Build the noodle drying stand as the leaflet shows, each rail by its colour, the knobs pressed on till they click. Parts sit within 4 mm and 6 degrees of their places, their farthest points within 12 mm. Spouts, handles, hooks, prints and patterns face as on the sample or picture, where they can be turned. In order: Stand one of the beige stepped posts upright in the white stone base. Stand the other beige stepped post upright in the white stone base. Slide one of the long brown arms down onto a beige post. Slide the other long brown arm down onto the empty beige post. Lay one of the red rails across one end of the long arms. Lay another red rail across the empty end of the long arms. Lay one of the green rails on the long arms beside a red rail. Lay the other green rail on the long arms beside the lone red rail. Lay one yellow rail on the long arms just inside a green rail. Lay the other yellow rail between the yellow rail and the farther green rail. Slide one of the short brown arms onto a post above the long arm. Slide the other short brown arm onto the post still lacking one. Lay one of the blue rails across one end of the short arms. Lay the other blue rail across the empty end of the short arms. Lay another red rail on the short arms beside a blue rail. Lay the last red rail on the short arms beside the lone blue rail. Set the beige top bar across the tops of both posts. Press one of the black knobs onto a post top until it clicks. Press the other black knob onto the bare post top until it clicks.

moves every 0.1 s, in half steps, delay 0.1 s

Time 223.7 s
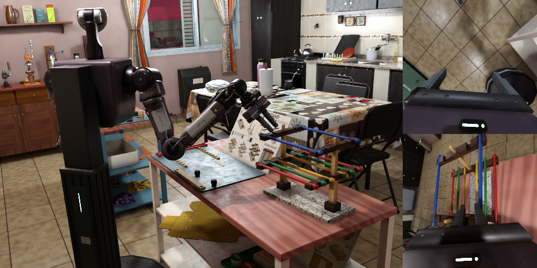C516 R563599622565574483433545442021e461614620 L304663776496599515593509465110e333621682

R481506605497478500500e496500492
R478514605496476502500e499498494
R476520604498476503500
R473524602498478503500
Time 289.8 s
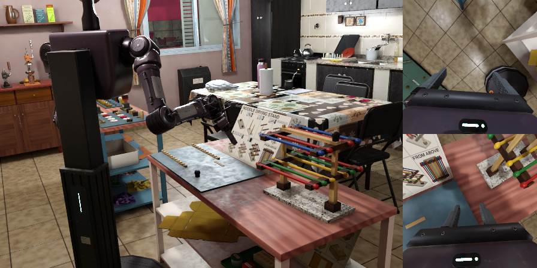C516 R525630675548587491510484402047e453580603 L304634776496599515593509465110e333592682

R412556535507484508500
R414558534506484509500
R412558532507484510500
R410558531510482510500
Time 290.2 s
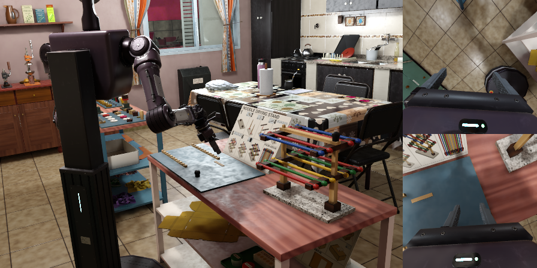C516 R505643683543590501523490403047e453578599 L304634776496599515593509465110e333592682

R413558528510482510500
R424554523509486509500
R440542518506490505500
R457530511505492504500
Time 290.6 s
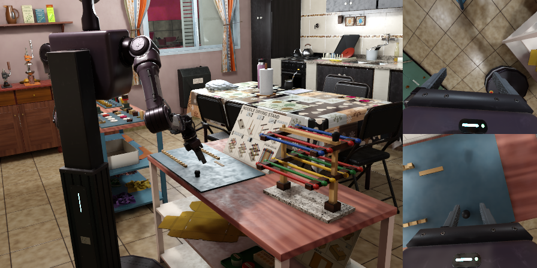C516 R486657690536592512535498406047e452578599 L304634776496599515593509465110e333592682

R474518506
R484510501
R494504501502498501500
hold
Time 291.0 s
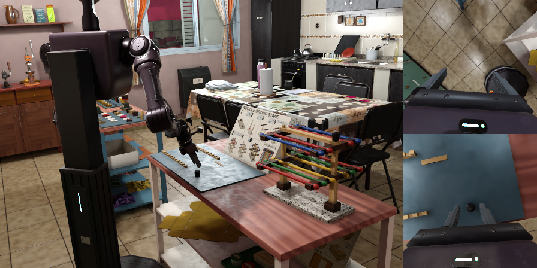C516 R482660691535593514537500407047e452578599 L304635776496599515593509465110e333592682

R500498497500500500500
hold
hold
hold
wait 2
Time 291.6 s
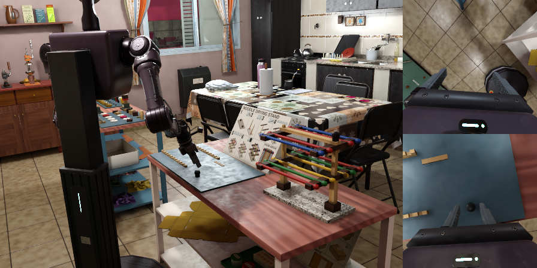C516 R482660691535593514538500407047e451578599 L304635776496599515593509465110e333592682

R503500500
hold
hold
hold
R501516498
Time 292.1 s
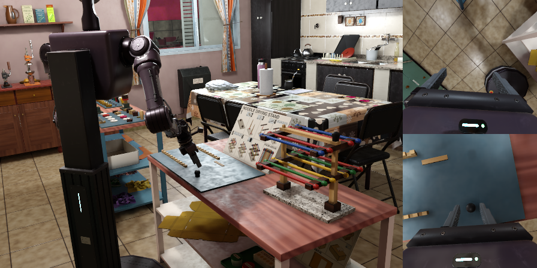C516 R483660691535593514538500407047e451578599 L304635776496599515593509465110e333592682

R502532497
R501540498
R498544499
R498538499
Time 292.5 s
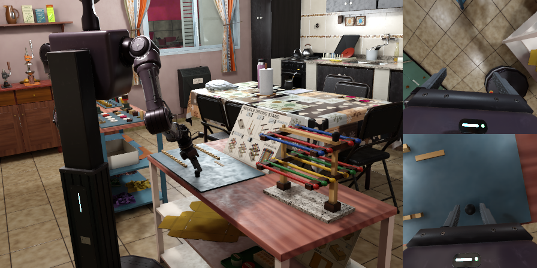C516 R483667691535593514538500407047e450580601 L304634776496599515593509465110e333592682

R500526497
R500512497
hold
hold
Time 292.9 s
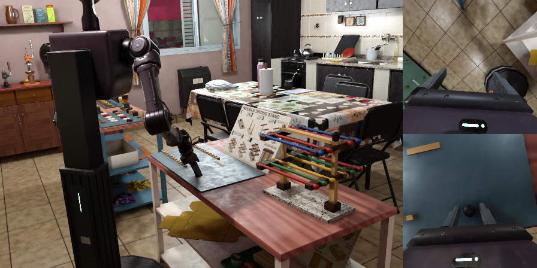C516 R483672691535593514538500407047e450581603 L304634776496599515593509465110e333592682

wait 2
R498500499500500500460
R498500499500500500460
R501500498500500500460
R501498498500500500460
hold
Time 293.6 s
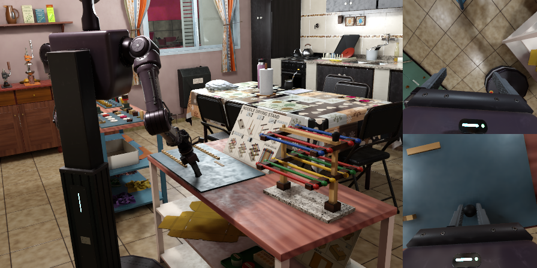C516 R483672691535593514538500407029e450581603 L304635776496599515593509465110e333592682

hold
R498492499
R498476499e509492491
R502456497e510488483
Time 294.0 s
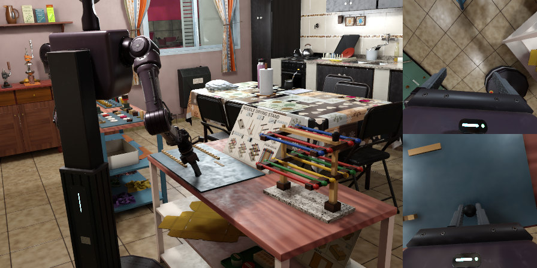C516 R483671691535593514538500407028e450581603 L304635776496599515593509465110e333592682

R512434494e505484476
R529424491501504498500
R551426485504508495500
R569436481503512492500
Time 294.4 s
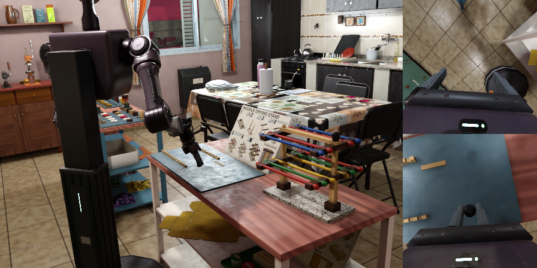C516 R487656689536592514536500407028e451578598 L304634776496599515593509465110e333592682

R578446478503512492500
R585454475503512492500
R587458472504514491500
R588458470503516492500
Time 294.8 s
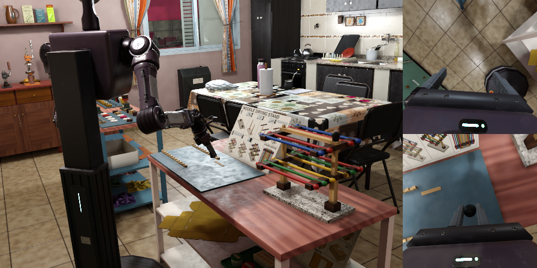C516 R505645684542590513527501404028e445578597 L304635776496599515593509465110e333592682

R589460466501516491500
R589460463500516493500
R589458463502518494500
R588454460501518496500
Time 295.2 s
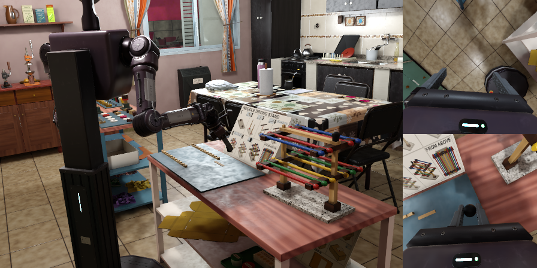C516 R528635676549587508513502401028e440583605 L304634776496599515593509465110e333592682

R585452458498518496500
R583450457500518497500
R581450453500520497500
R577448452500520500500
